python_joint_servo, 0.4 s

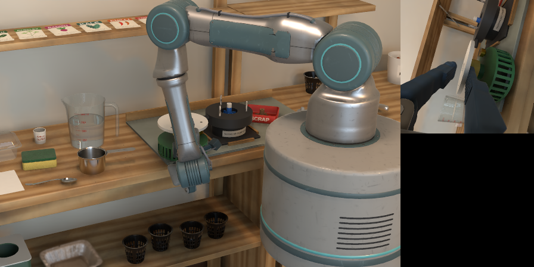R joints -57 82 112 61 -96 -78, 476 283 95, 100 -7 -1, -1 0 -100, 24. Torso joints 326. Base. Camera -1252 515 867, 90 -14 -41, -15 -99 2
arm.servo_j([-0.988, 1.426, 1.956, 1.065, -1.680, -1.356])
arm.gripper.move(0.024)
torso.move(0.326)
base.move(0.000, 0.000, 0.000)

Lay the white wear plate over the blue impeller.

arm.servo_j([-0.986, 1.426, 1.956, 1.064, -1.680, -1.357])
arm.gripper.move(0.000)
